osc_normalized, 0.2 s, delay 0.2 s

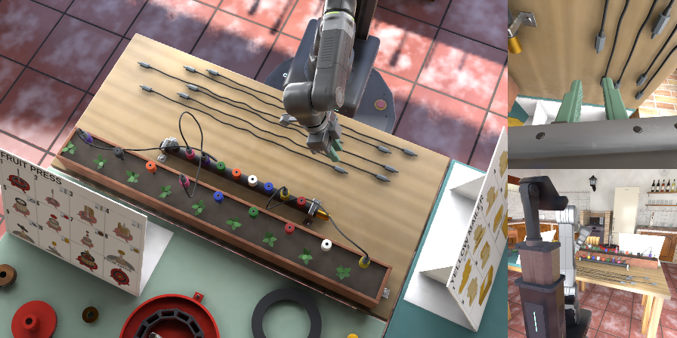R 468 128 117, 7 49 -87, -99 -9 -13, 24. Base. Camera 1107 189 1519, -34 -16 -92, -36 93 -3

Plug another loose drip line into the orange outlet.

[0.000, 0.008, -0.144, 0.163, 0.083, -0.084, 0.56, 0.000, 0.000, 0.000]
